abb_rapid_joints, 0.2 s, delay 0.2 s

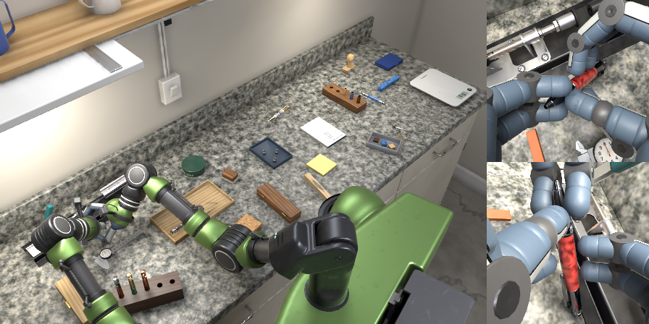R joints 0 46 64 49 -104 7, 805 -58 53, 64 62 -46, 76 -40 51, 16, tips 0 -17 129, 12 16 131, -12 16 131. L joints -13 50 68 45 -96 61, 794 -42 80, 60 -31 -74, -59 -79 -15, 0, tips 0 7 128, 12 -6 130, -12 -7 130. Torso joints 509. Base. Camera -104 412 1206, 42 -58 -70, -81 -58 -1
T_ROB_R: MoveAbsJ [0.3,46.5,64.1,48.9,-103.7,7.4], vmax, fine, tool0;
T_ROB_R: g_MoveTo 16.2;
T_ROB_R: Set_thumb [0.0,-17.1,129.3];
T_ROB_R: Set_index [11.5,15.9,130.7];
T_ROB_R: Set_middle [-11.5,16.4,130.9];
T_ROB_L: MoveAbsJ [-12.6,50.3,67.9,45.5,-95.7,61.3], vmax, fine, tool0;
T_ROB_L: g_MoveTo 0.0;
T_ROB_L: Set_thumb [0.0,6.6,128.2];
T_ROB_L: Set_index [11.5,-5.9,129.5];
T_ROB_L: Set_middle [-11.5,-6.8,129.9];
Set_torso [508.5];
Set_base [0.0,0.0,0.0];

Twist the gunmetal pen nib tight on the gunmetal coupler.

T_ROB_R: MoveAbsJ [0.6,46.5,62.8,50.0,-102.9,4.3], vmax, fine, tool0;
T_ROB_R: g_MoveTo 16.6;
T_ROB_R: Set_thumb [0.0,-16.5,129.1];
T_ROB_R: Set_index [11.5,16.4,130.7];
T_ROB_R: Set_middle [-11.5,16.8,130.9];
T_ROB_L: Set_thumb [0.0,6.1,128.1];
T_ROB_L: Set_index [11.5,-5.3,129.5];
T_ROB_L: Set_middle [-11.5,-6.5,129.2];
